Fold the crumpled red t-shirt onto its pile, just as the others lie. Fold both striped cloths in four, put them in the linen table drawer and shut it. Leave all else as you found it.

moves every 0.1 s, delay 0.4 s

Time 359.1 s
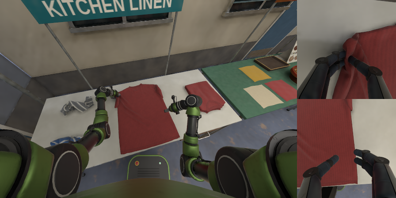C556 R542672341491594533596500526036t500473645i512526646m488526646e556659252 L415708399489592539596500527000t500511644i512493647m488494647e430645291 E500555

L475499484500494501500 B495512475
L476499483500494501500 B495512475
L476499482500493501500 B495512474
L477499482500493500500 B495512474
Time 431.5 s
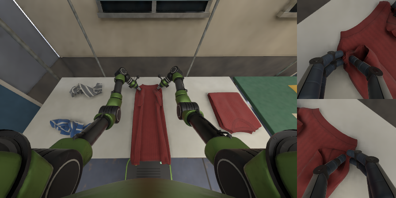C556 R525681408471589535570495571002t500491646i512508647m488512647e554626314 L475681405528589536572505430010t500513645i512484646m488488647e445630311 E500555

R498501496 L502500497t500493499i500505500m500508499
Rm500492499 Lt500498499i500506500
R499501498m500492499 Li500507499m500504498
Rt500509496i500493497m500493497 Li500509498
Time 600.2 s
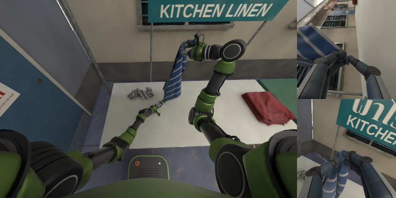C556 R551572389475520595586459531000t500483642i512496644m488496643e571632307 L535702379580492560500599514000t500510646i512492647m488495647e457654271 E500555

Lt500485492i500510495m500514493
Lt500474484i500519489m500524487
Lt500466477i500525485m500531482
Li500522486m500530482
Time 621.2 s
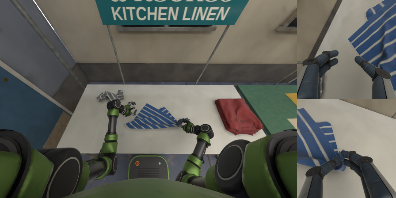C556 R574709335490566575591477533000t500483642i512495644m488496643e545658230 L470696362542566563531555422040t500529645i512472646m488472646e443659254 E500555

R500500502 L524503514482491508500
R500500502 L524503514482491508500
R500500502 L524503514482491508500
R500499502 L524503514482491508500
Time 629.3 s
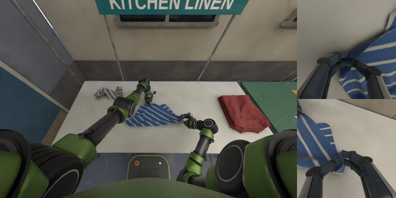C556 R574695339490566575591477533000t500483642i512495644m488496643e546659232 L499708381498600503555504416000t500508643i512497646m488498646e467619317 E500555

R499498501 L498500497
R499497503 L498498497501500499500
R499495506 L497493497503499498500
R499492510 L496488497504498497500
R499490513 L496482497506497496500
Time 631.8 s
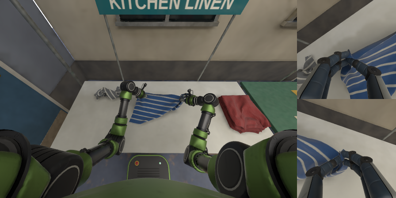C556 R574668373490562578592475532000t500483642i512495644m488496643e562658260 L487668381513576564578532446000t500508643i512498645m488498646e451653277 E500555

hold
R500499499
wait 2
R500498499 L499498499501500500500
R499495501501500500500 L499495500502499500500
R498490504502500500500 L498490501503499499500
R497481508504500500500 L496481503506498497500
R496472513506499500500 L494472506508497496500
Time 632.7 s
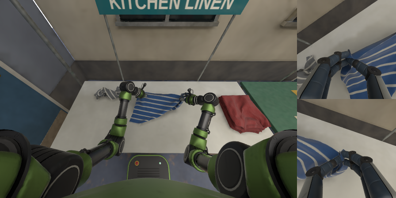C556 R574667373490562578592475532000t500483642i512495644m488496643e562657261 L487667381513575565579532448000t500508643i512498645m488498646e450653276 E500555

R495462517508499500500 L492463508511496494500
R495456520509499500500 L492456510513495494500
R495451522510500500500 L491453511515494493500
R495450523510500501500 L491451512515494493500
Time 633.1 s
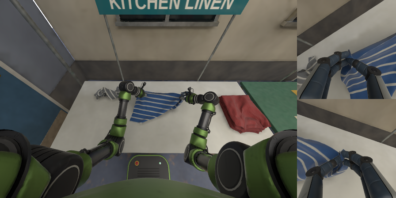C556 R573664375490560580592474531000t500483642i512495644m488496643e563657262 L486663382513572568580533450000t500508643i512498645m488498646e450654276 E500555

R494448522511499501500 L491450512516495493500
R494448522511499501500 L492449513516496494500
R495448520512499501500 L493448514516497494500
R495448520512499501500 L494448515515498495500
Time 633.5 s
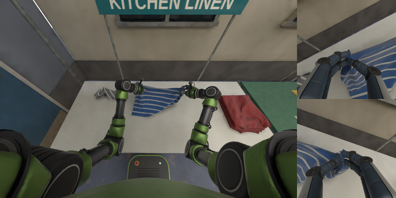C556 R572650382489552585591471529000t500483642i512495644m488496643e564656268 L484650386514561578585534459000t500508643i512498645m488499646e449654276 E500555

R496447519512499501500 L494447516515498496500
R496448518512499500500 L494448516515499496500
R497451516512499500500 L495451514514499496500
R497457514511499500500 L496457512513499497500
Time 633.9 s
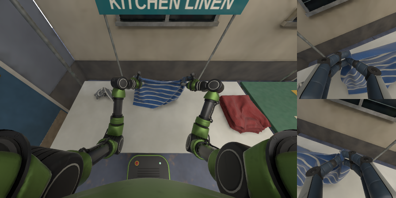C556 R570634389488541590591469526000t500483642i512495644m488496643e567653275 L482634390514546588589534468000t500507643i512498645m488499646e449653277 E500555

R497466511509500500500 L497466509510499498500
R498475508506500501500 L497476506507499498500
R498485504 L498486503504500499500
hold
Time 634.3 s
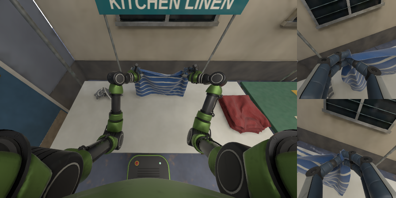C556 R569618395487530595591467524000t500483642i512495644m488496643e569649282 L480618396514531594591534475000t500507643i512498645m488499646e448651282 E500555

R499496499501500500500
R499498499
hold
hold
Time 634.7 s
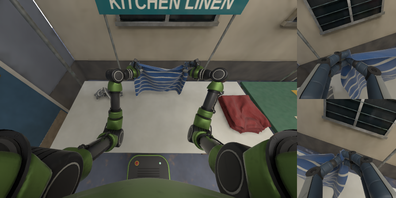C556 R569610398486524596591466521000t500483642i512495644m488496643e570647286 L480610398514524596591534478000t500507643i512498645m488499646e448649285 E500555

hold
hold
hold
hold
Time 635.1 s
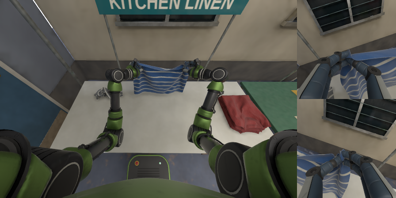C556 R569610398486523596591466521000t500483642i512495644m488496643e570647287 L480610398514524596591534478000t500507643i512498645m488499646e448649285 E500555

hold
hold
hold
hold
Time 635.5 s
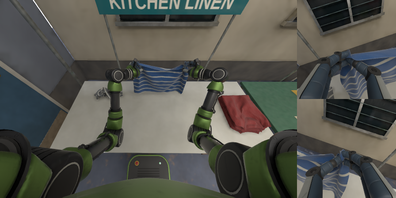C556 R569610398486523596591466521000t500483642i512495644m488496643e570647287 L480610398514524596591535478000t500507643i512498645m488499646e448649285 E500555

hold
hold
hold
hold
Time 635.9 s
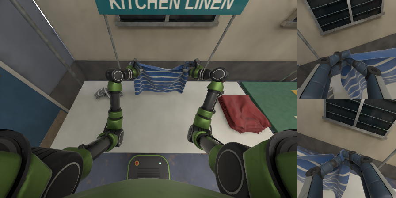C556 R569610398486523596591466521000t500483642i512495644m488496643e570647287 L480610398514524596591535478000t500507643i512498645m488499646e448649285 E500555

hold
hold
hold
hold
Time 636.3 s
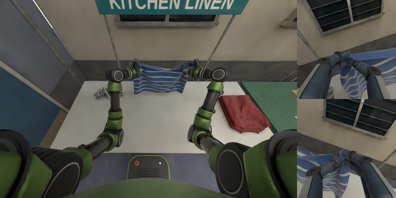C556 R569610398486523596591466521000t500483642i512495644m488496643e570647287 L480610398514524596591535478000t500507643i512498645m488499646e448649285 E500555

hold
hold
hold
hold
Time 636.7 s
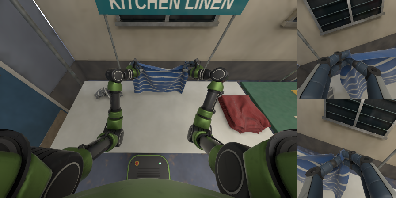C556 R569610398486523596591466521000t500483642i512495644m488496643e570647287 L480610398514524596591535478000t500507643i512498645m488499646e448649285 E500555

hold
hold
hold
hold
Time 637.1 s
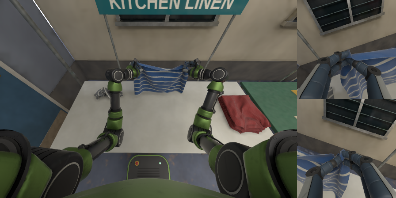C556 R569610398486523596591466521000t500483642i512495644m488496643e570647287 L480610398514524596591535478000t500507643i512498645m488499646e448649285 E500555

hold
hold
hold
hold
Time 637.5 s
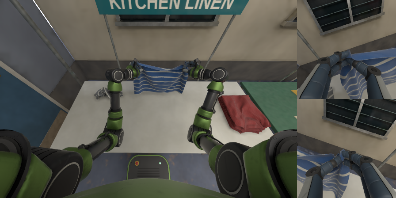C556 R569610398486523596591466521000t500483642i512495644m488496643e570647287 L480610398514524596591535478000t500507643i512498645m488499646e448649285 E500555

hold
hold
hold
hold
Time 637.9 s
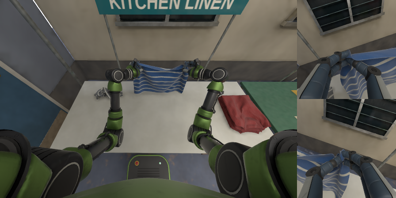C556 R569610398486523596591466521000t500483642i512495644m488496643e570647287 L480610398514524596591535478000t500507643i512498645m488499646e448649285 E500555

hold
hold
hold
R500502501 L499501502
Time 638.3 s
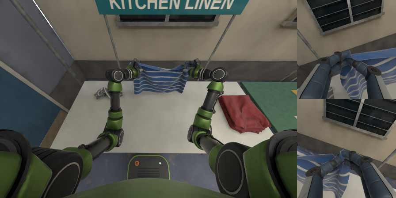C556 R569610398486523596591466521000t500483642i512495644m488496643e570647287 L480610398514524596591535478000t500507643i512498645m488499646e448649285 E500555

R500505505 L498504506
R500511512 L495509513
R500517519 L494513518
R500523523 L492519523
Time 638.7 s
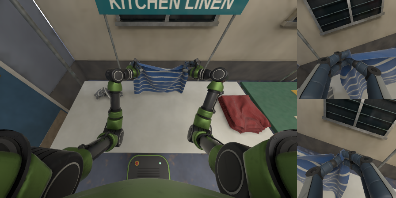C556 R569610398486523596591466521000t500483642i512495644m488496643e570647287 L480610398514524596591535478000t500507643i512498645m488499646e448649285 E500555

R500528524 L492522524
R500531517499500500500 L492525517
R500532507 L493526506499500500500
R500532492498500500500 L495528491498500500500
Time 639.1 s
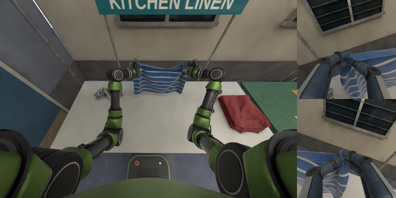C556 R569614403486523596591466521000t500483642i512496644m488496643e570647287 L478613403514524596591535478000t500507643i512498645m488499646e448649286 E500555

R500531479497500499500 L497529479
R500532470497500499500 L498530470497499500500
R500532466497500499500 L499530466497499500500
R500533464497500500500 L499530465497500500500
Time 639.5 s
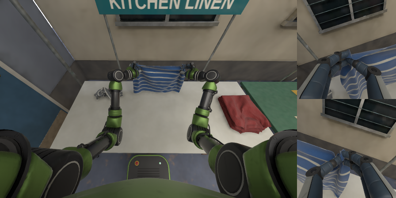C556 R569624408486524596591466522000t500483642i512496644m488496643e569647287 L476621408514524596591534478000t500507643i512498645m488499646e447649286 E500555

R500532464496500500500 L500531464497500500500
R499532464496501500500 L500531464496500500500
R499532464495501500500 L500531464495500500500
R500532464494501500500 L499531464494500500500
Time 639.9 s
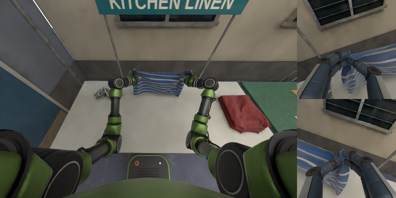C556 R569634400486527595591466523000t500483642i512496644m488496643e567651279 L476631399514527595591534477000t500507643i512498645m488499646e446653278 E500555

R500532464493500499500 L500532464493500500500
R500532464493500499500 L500532464493499500500
R499531464493500499500 L500532464492499501500
R499531464492501499500 L500532463492499501500
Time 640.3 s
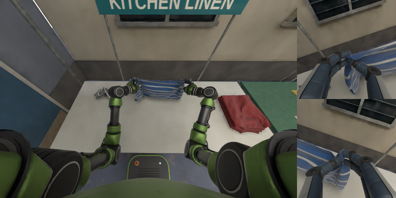C556 R569645388487531594592467524000t500483642i512495644m488496643e564656268 L476641388514531594591533476000t500507643i512498645m488499646e446657265 E500555

R499531464492501499500 L499532463492499501500
R500532464492501499500 L499532464492499500500t500474484
R500532464492500500500 L499532464492499500500
R500532464492500500500 L500532464492500500500
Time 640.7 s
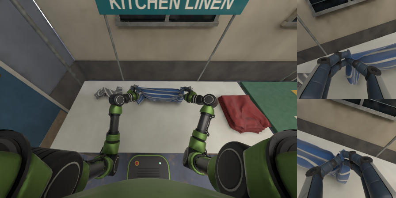C556 R569655377487538591591468526000t500483642i512495644m488496643e561658258 L476651377513539591591531474000t500507643i512498645m488499646e445659254 E500555

R500532464491501500500 L500532464492500501500
R499532464491501499500 L500532464492500501500
R499532464492501499500 L500532464492499501500
R499529467493501499500 L500529467492499500500
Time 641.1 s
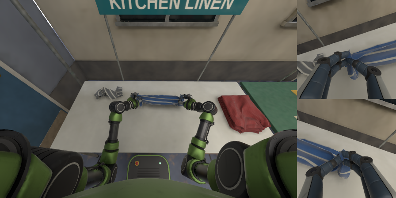C556 R569666366488546588591470528000t500483642i512495644m488496643e557659249 L476662366512547588591529472000t500507643i512498645m488499646e444660243 E500555

R499526471493500499500 L499526471493499500500
R500520477 L499520477494500500500
R500514484496500500500 L500515483
R500508490 L500508490
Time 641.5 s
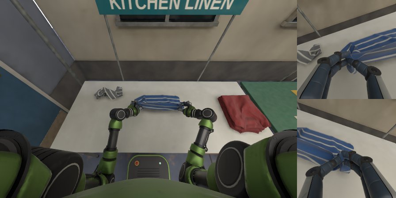C556 R569676355489554583591472530000t500483642i512495644m488496643e553660240 L476672355511554583591528470000t500507643i512498645m488499646e442659233 E500555

hold
R500501497499500500500
hold
hold
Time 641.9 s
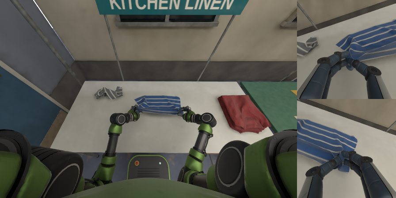C555 R569683349490559580591474531000t500483642i512495644m488496644e550659235 L476679348511559580591526469000t500507643i512498645m488499646e441658226 E500555

hold
hold
hold
hold
hold
